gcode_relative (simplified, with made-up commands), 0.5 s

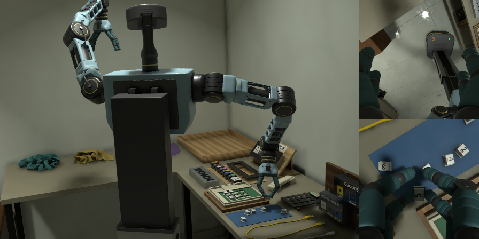R 269 -422 72, -39 2 -92, -1 100 2, 8, tips 19 -12 131, 19 12 131, -19 14 132, -19 -14 132. L 469 345 711, 0 0 -100, 0 -100 0, 112, tips 19 66 131, 19 -66 131, -19 -66 131, -19 66 131. Base. Camera -1552 -482 836, 95 22 -22, 22 -97 -6

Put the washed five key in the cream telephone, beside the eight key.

T1 G91 G1 X55.8 Y91.3 Z1.7 A9.8 B8.5 C22.3 S8.8
T1 M100 (middle) 0.0 -1.9 -0.3
T1 M100 (ring) 0.0 2.7 -0.9
T2 G91 G1 X0.9 Y0.5 Z-0.4
